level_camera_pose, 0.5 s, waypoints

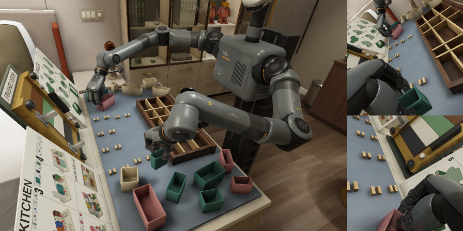R -339 564 913, 0 100 -2, -37 -2 -93, 1, tips 16 37 124, 24 55 125, 6 55 125, -13 40 67. L -10 495 502, 0 100 0, 64 0 -76, 25, tips 16 -25 123, 25 -66 125, 6 -67 124, -13 -42 59. Base. Camera 632, 4 56 83, 100 -7 0
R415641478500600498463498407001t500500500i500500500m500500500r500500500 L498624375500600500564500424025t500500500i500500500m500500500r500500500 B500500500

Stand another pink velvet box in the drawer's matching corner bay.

R415640478500600498463498407000t502517494i499492497m500492496r500500497 L497623375500600500564500424010t501490498i500506499m500504499r500499498
